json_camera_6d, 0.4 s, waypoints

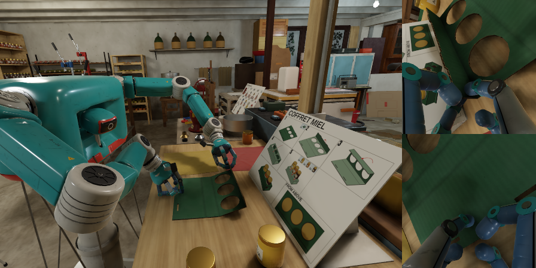R -71 198 712, 62 72 31, -78 62 9, 6, tips 0 0 123, 19 0 91, 0 19 91, -20 0 91. L 109 130 799, 28 75 -60, -93 36 2, 0, tips 0 2 118, 19 0 91, 0 -10 119, -19 0 91. Base. Camera 1219, -3 -95 -31
{"right": {"position": [-0.071, 0.198, 0.712], "rotation": [0.122, 0.296, -0.947, -0.777, 0.622, 0.094], "gripper": 0.006, "thumb": [0.000, 0.000, 0.123], "index": [0.019, 0.000, 0.091], "middle": [0.000, 0.019, 0.091], "ring": [-0.020, 0.000, 0.091]}, "left": {"position": [0.109, 0.130, 0.799], "rotation": [-0.233, -0.556, -0.798, -0.932, 0.361, 0.021], "gripper": 0.000, "thumb": [0.000, 0.002, 0.118], "index": [0.019, 0.000, 0.091], "middle": [0.000, -0.010, 0.119], "ring": [-0.019, 0.000, 0.091]}, "base": [0.000, 0.000, 0.000]}

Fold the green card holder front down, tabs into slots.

{"right": {"position": [-0.071, 0.211, 0.716], "rotation": [0.123, 0.295, -0.948, -0.785, 0.613, 0.088], "gripper": 0.006, "thumb": [0.000, 0.000, 0.124], "index": [0.019, 0.000, 0.092], "middle": [0.000, 0.019, 0.092], "ring": [-0.020, 0.000, 0.092]}, "left": {"position": [0.109, 0.131, 0.799], "rotation": [-0.232, -0.558, -0.797, -0.933, 0.359, 0.021], "gripper": 0.000, "thumb": [0.000, -0.007, 0.111], "index": [0.020, 0.000, 0.090], "middle": [0.000, 0.004, 0.111], "ring": [-0.020, 0.000, 0.091]}, "base": [-0.001, 0.000, 0.000]}
